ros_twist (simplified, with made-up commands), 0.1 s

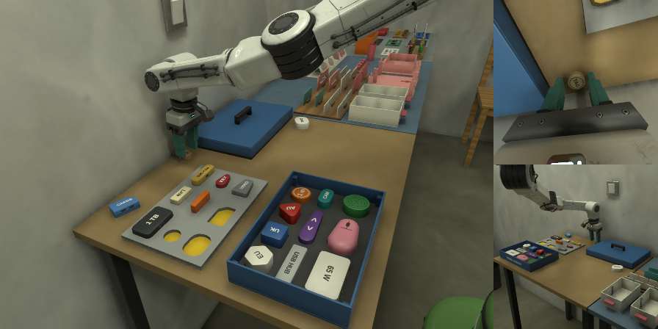R 951 109 33, 11 0 -99, 3 100 0, 44. Base. Camera 391 769 488, 42 -74 -52, -89 -46 -5

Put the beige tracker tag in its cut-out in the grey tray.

twist: {linear: {x: 0.005, y: -0.004, z: -0.015}, angular: {x: 0.00, y: 0.00, z: 0.00}}
gripper: {position: 0.024}
cmd_vel: {linear: {x: 0.000, y: 0.000}, angular: {z: 0.00}}
